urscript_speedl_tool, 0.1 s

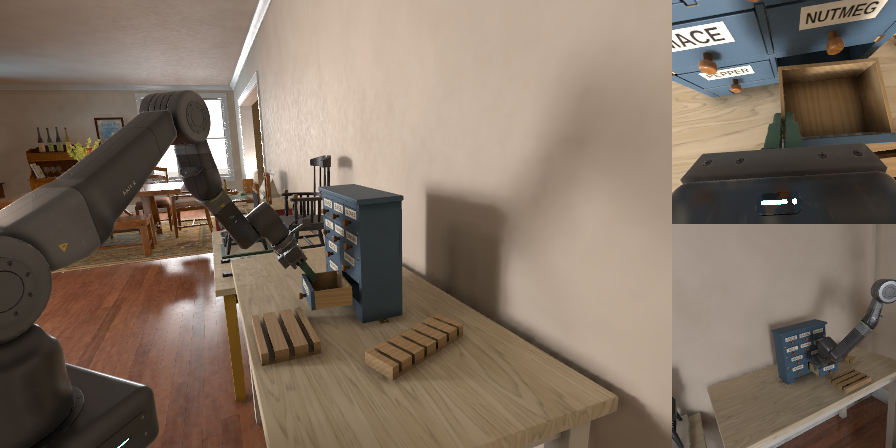R -84 378 1014, 54 83 15, 26 0 -97, 5. Base. Camera 1252, -1 21 98, 100 4 0

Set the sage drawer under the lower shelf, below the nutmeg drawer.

speedl(in_tool([0.016, 0.001, 0.017, 0.00, 0.00, 0.00]), a=5)
rq_move(255)
set_base([0.000, 0.000, 0.00])
